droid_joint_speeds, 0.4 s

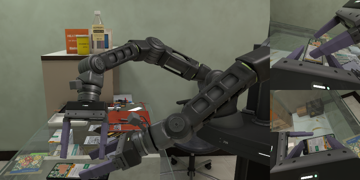R joints 41 45 49 71 -32 52 -39, 707 -268 58, 44 37 -82, 64 -77 0, 92. L joints -34 63 -11 75 121 19 42, 694 -257 27, 57 -70 -43, -77 -64 1, 86. Torso joints 567. Camera 1002 197 367, -71 -66 -24, -68 73 0

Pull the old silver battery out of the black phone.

[0.03, 0.06, -0.03, 0.06, -0.01, -0.11, -0.02, 0.19, 0.00, 0.10, -0.03, -0.07, 0.08, 0.03, -0.07, 0.47, 0.000]
